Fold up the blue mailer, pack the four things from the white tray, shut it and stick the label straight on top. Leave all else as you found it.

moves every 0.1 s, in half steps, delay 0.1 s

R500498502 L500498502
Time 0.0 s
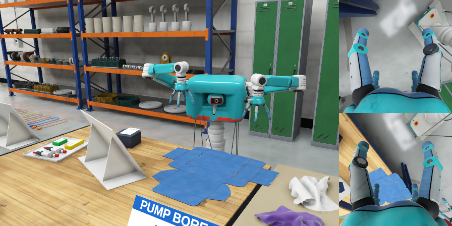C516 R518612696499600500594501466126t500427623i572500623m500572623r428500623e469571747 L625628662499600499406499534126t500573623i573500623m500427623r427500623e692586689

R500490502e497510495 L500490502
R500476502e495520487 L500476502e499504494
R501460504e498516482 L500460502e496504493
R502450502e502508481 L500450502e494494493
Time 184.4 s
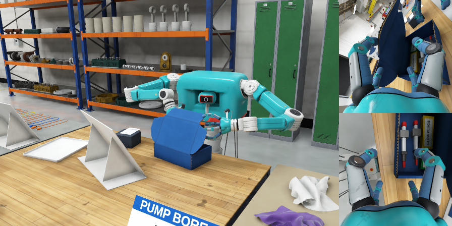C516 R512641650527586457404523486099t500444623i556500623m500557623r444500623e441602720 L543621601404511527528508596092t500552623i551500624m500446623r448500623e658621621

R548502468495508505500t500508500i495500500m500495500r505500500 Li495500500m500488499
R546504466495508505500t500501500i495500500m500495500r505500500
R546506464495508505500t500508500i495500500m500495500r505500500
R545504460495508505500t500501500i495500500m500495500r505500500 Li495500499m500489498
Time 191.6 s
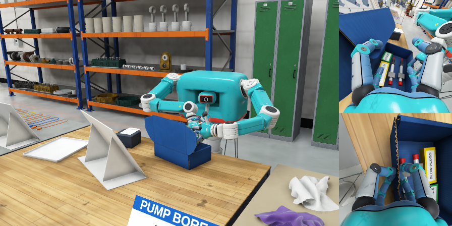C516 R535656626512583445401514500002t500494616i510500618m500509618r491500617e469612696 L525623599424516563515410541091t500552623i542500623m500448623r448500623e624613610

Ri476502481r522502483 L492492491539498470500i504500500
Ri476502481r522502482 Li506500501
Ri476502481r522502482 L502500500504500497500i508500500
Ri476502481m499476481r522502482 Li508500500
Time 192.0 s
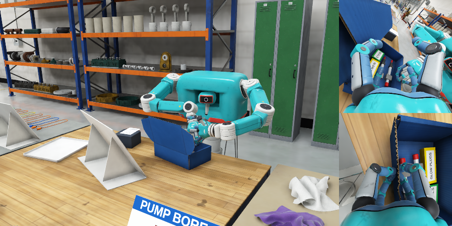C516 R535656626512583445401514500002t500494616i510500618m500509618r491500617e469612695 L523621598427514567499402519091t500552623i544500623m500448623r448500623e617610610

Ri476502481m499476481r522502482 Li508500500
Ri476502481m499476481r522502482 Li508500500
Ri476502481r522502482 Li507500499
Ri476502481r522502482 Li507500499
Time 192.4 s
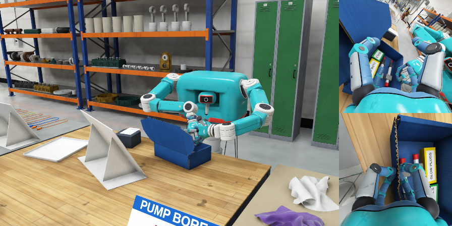C516 R535656626512583445401514500002t500494616i510500618m500509618r491500617e469612695 L523621597427514567499402518091t500552623i550500624m500448623r448500623e616610610

Ri476502481m499476481r522502482
Ri476502481m499476481r522502482 Li505500499
Ri476502481m499476481r522502482
Ri476502481m499476481r522502482 L504500501496498503500
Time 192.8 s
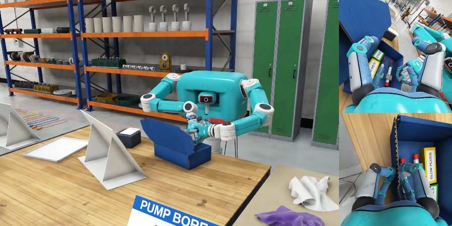C516 R535656626512583445401514500002t500494616i510500618m500509618r491500617e469612695 L523621597427514567499402518090t500552623i553500623m500448623r448500623e616610610

Ri476502481m499476481r522502482 L509506506475498517500
Ri476502481m499476481r522502482 L517512511454500534500i502500499
Ri476502481m499476481r522502482 L519516514443502542500
Ri476502481m499476481r522502482 L519514512442502545500i501500500
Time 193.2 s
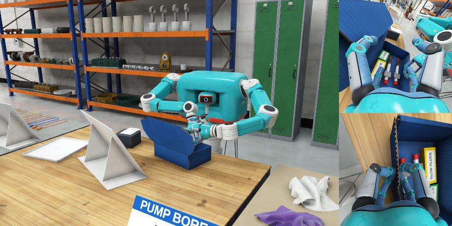C516 R535656626512583445401514500002t500494616i510500618m500509618r491500617e469612695 L525624599424516563515410541090t500552623i554500623m500448623r448500623e622612610

Ri476502481m499476480r522502482 L519506502442502545500
Ri476502481m499476480r522502482 L519500492442500545500i500500501
Ri476502481m499476481r522502482 L518496488440500545500i498500501
Ri476503481m499476481r522502482 L519492484441500543500e524514507
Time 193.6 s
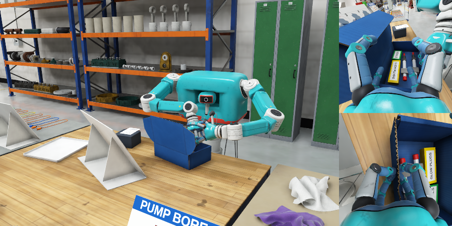C516 R535656626512583445401514499002t500494616i510500618m500509618r491500617e469612695 L529626598418516556540447575090t500552623i556500623m500448623r448500623e630618612

Ri476503481m499476480r522503482 L527482470445502542500i496500500
Ri476503481m499476480r522503482 L536470456447506539500
Ri476503481m499476480r522503482 L539470453452506536500i497500500e493510504
R502498510498496502500i476503481m499476480r522503482 L547480460470500522500i499500500e506514507
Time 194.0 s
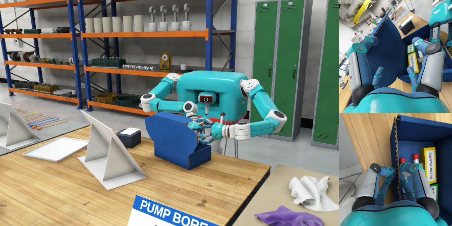C516 R535656626512583445401514500002t500494616i510500618m500509618r491500617e469612695 L535622590415513551551496586090t500552623i553500623m500448623r448500623e633620613

R501498516498492502500i476503481m499476480r522503482 L557496470489492508500e530512506
R499498523500488502500i476503481m499476480r522503482 L565500479498488500500e549514512
R495498524500486500500i476503481m499476480r523503482 L565500487500486500500e555522519
R493498524498486500500t500507495i476503481m499476480r522503482 L548498506500486500500e556524525
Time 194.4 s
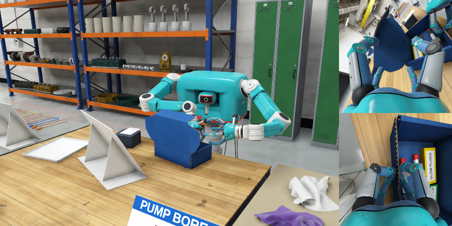C516 R535656629515583447401514493002t500494616i510500618m500509618r491500617e467612697 L548621583411512545546507589091t500552623i552500623m500448623r448500623e639623615

R493496524498486502500i476503481m499476480r522503482 L530498525500486500500e557520527
R497496523498486502500i476503480m499476480r522503482 L518496529500486500500e550516524
R497496517498490500500i476503480m499476480r522503482 L513496526500490500500e537516523
R498496511498494500500i476503480m499476480r522503482 L508496517
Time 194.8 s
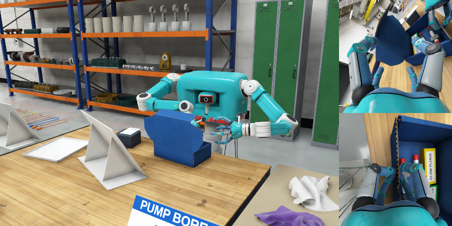C516 R534656634521583448402514483002t500494616i510500618m500509618r491500617e462611700 L554621587407512535536507593091t500552623i552500623m500448623r448500623e651627621

Ri476503480m499476480r522503482 L504498507500498502500
Ri476503480m499476480r522503482 L500498502
Ri476503480m499476480r522503482
Ri476503480m499476480r522503482 L500496500505500497500
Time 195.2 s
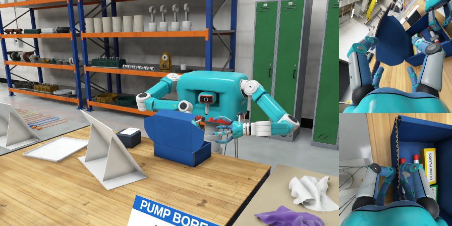C516 R534656634522583449403514481002t500494616i510500618m500509618r491500617e461611701 L554621588406511533534507594091t500552623i552500623m500448623r448500623e654629623

Ri476503480m499476480r522503482 L506498499530496479500
Ri476503480m499476480r522503482 L511498494557490462500
Ri476503481m499476480r522503482 L510498490570484453500
Ri476503481m499476480r522503482 L506500489572480453500
